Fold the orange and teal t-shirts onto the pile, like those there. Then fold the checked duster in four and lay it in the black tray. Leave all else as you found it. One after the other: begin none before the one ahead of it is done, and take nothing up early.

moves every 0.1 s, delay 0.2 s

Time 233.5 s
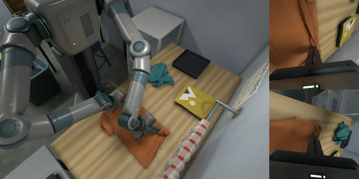C555 R488701370543577548558436551006e397615293 L534702323563577513560442555003e506618392

R499495500 L497499500
R499496500 L498498500
R498497500499500500503 L498498500500500501503
R494496495498500501500 L495496497497500503500e499496497
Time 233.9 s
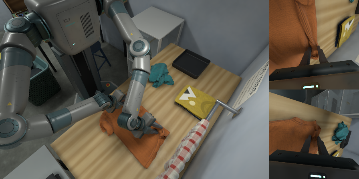C555 R488699370543577548558436551028e396615292 L534700323563577514560441555028e506617392

R489495489496500503500 L491495492494499505500
R485492484494499505500 L489491489492499507500
R484490484493499506506 L489488488491499509500
R485485485490499509500 L491483489490499511500
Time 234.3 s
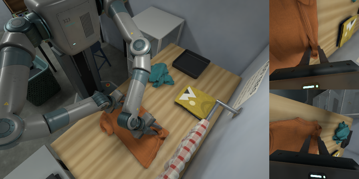C555 R486698367541579546559439552031e394613292 L532699321560579511562446557031e506615392

R485482487487500511503 L492479490490499513500
R486479488485500513500 L494477490489499514500
R487480488484500514503e529461504 L495476490489499515500
R487484488484500514500 L496481489490498515500
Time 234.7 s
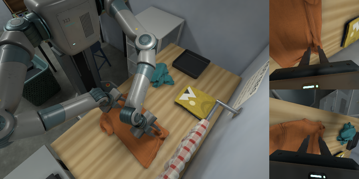C555 R480693362532588536564452559040e395605291 L528694317548587503567461563031e512611394

R486488488484500514500 L497486489492498515500
R486492488486500512500 L499492489494499514500
R487495488487500511503 L500495489495499513500
R489497490489500510500 L501497491496499511500
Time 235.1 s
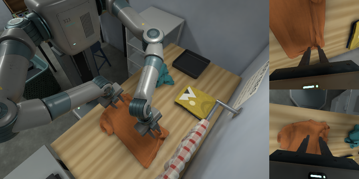C555 R476688357517597519571475566043e404592292 L527688312532594493571481568031e520607399

R491498492491500508500 L501498492497499509500
R494498496494500505500 L502499496498500506500
hold
hold
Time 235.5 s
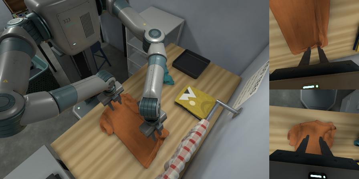C555 R472687353506600507573491568046e411587295 L527687309520598490572493569031e521608400

hold
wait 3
R501500502
hold
R501499502
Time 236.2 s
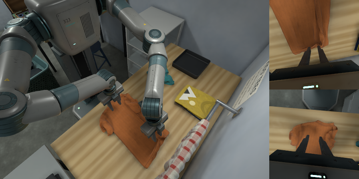C555 R471687353505600505573493568046e413586295 L528688308518598489572494569031e521609400

R501499502
hold
hold
B500499500
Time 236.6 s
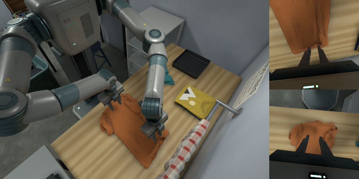C555 R472687353505600505573493568046e413586296 L528688308518598489572494569031e521609400

B500491500
L499498501 B500476500
B500461500
B500450500
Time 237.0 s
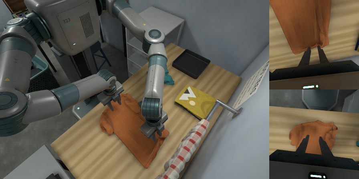C555 R471687352505600505573493568046e413586295 L527687307518598489572495569031e520609399

B500447499
B500451499
B500462500
B500478500
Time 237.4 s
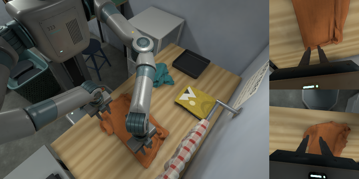C555 R456687336505600505573492568046e400586281 L511687291518598489572494569031e507609385

hold
hold
hold
hold
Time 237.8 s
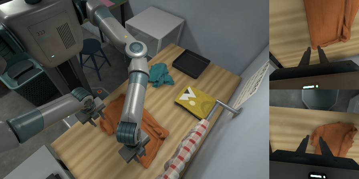C555 R451687330505600505573493568046e393586273 L506687285518598489572494569031e501609377

R497500498500500500500
hold
hold
L501499503
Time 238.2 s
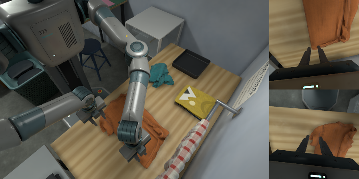C555 R451687330505600505573493568046e393586273 L506687285518598489572494569031e501609377

hold
hold
R499499501
hold
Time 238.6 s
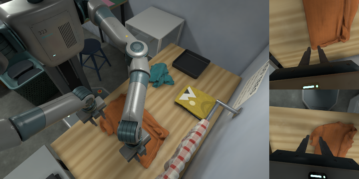C555 R451687331505600505573493568046e393586273 L507687285518598489572494569031e501609377

R501499502500500500497 L500499502500500500505
R508498508 L502499506
R516497515499500501496 L504499511499500500504
R524497522 L506500516498500500500
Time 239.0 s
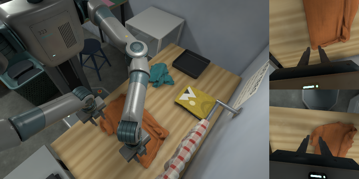C555 R451687330505600505573493568043e393586273 L507687285518598489572494569036e500609377

R529497526498500501495 L507500519498500500505
R533497529498500502500 L508502522498500500500
R536497531498500502497e548499528 L508502523498500500504
R540497534498500502500 L510504526498500500500
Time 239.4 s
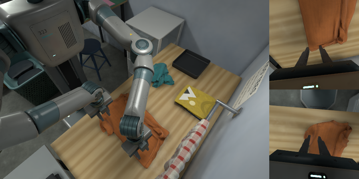C555 R460687337503600504573495568034e402586277 L509688290518598488572495569045e506609382

R543498536497500501500 L513505527498500500500
R545500537498500501500 L515508528498500500500
R545501536498500501500 L516509528498501500500
R543507534 L515512526
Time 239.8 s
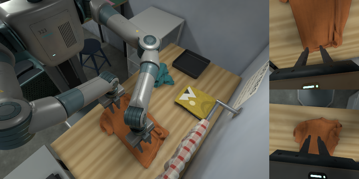C555 R474686348501600501573499568031e420586288 L513690299518597485572497569049e515610390

R539513531 L514514525499500500500e515507521
R535519527e529520532 L514516522
R531520523e525520529 L513516519
R527520520e520520526 L511515516500500499500
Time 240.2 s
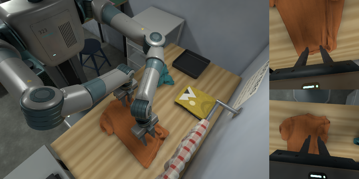C555 R489689360499600500573501568031e434590301 L518694307518597483573498569049e522612400

R523519517e516518522 L510514514
R515514511 L506509510
hold
R502500501
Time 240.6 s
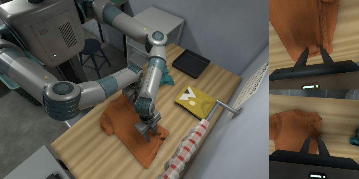C555 R499697366499600500573501568031e443596310 L523700313519597483573498569049e525615405

hold
hold
hold
R499499500
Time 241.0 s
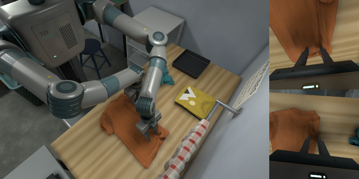C555 R500698367500600500573500568031e444598312 L523700313519597483573498569049e526616407

R499499499
R498498498
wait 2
L499499500
hold
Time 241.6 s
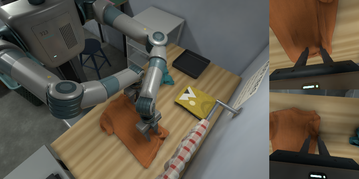C555 R500697367500600500573500568031e444597312 L523700314519597483573497569049e526616407

hold
R499500500
hold
R499501501
R499501501
hold
R499501500
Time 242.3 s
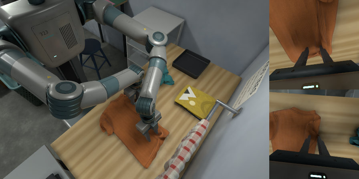C555 R500698367500600500573500568031e444598312 L523701313519597483573497569049e526616406

R498501500
R498501500
hold
R499501500
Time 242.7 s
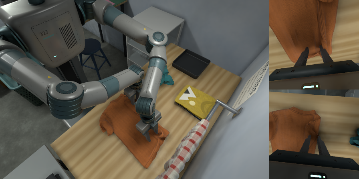C555 R500698367500600500573500568031e444598312 L523701313519597483573497569049e526616406

hold
R499501500
R499501501
hold
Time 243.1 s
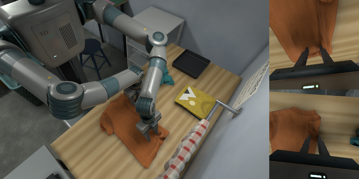C555 R500699367500600500573500568031e444599312 L523701313519597483573497569049e526616406

R499501501
R499501500
hold
R498501499
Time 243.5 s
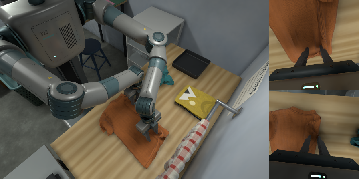C555 R500700367500600500573500568031e444599312 L523701313519597483573497569049e526616406

R497501498500500500494
R496500498
R496499498500500500493
R496499498
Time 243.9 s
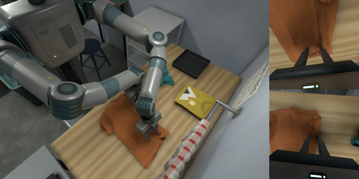C555 R499700366500600500573500568026e444599312 L523701313519597483573498569049e526616406

R496500497500500500495
R496501497
R496501497500500500496
R496501498
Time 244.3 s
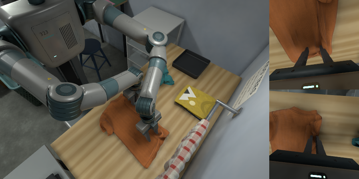C555 R498700366500600500573500568014e443599311 L523700313519597483573498569049e526616406

R497500498500500500495
R498500499500500500495
hold
R498500500
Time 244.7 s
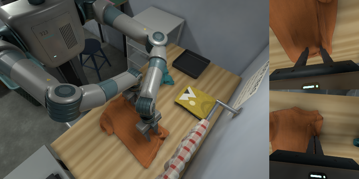C555 R498701365500600500573500568004e442599310 L523701313519597483573497569049e526616406

hold
R499500500
R499500500
hold
R499500500
hold
R499500500
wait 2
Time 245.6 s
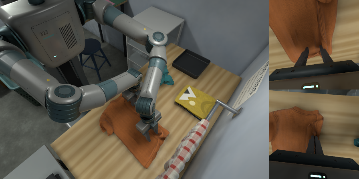C555 R497701364499600500573501568004e442600310 L523701313519597483573497569049e526616406

R499501500
hold
R499500500
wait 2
R499500501
hold
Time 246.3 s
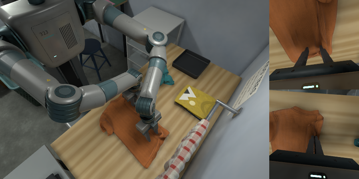C555 R497702365499600500573501568004e442600310 L523701313519597483573497569049e526616406

hold
hold
hold
R498500500
L499499500
hold
R499500500
hold
hold
hold
hold
hold
hold
R499501500
R499500500
hold
hold
R499500500
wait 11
R499501500
R499500500
hold
hold
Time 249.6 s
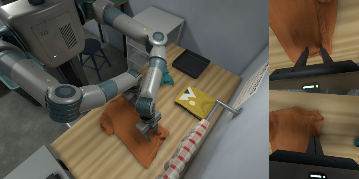C555 R497702365499600500573501568004e442600310 L523701313519597483573497569049e526616406

hold
hold
R499501500
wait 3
R498499500500500499500
R497493499502500497500 L500501499499500500500
R496487498505500495500 L502503498
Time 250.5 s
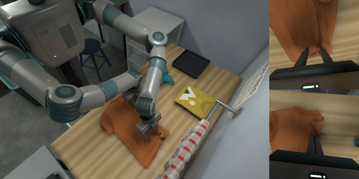C555 R497702365499600500573500568004e442600310 L523701313519597483573497569049e526616406

R494482496507500494500 L504505496
R492480494509500492500 L505504495
R489484492510499491500 L507503493
R486489490512499489500 L509501492
